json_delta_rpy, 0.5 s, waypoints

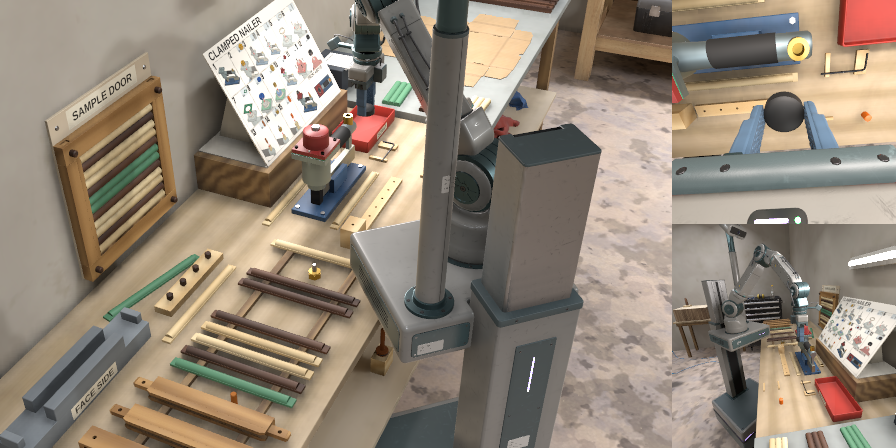R 576 41 206, 0 0 -100, 74 -67 0, 40. Base. Camera -1114 654 1179, 77 -24 -59, -31 -95 -1

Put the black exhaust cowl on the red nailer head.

{"arm": {"position": {"x": -54.8, "y": 100.0, "z": 49.2}, "rotation": {"roll": 0.1, "pitch": 0.2, "yaw": 0.0}, "grip": 0.31}}
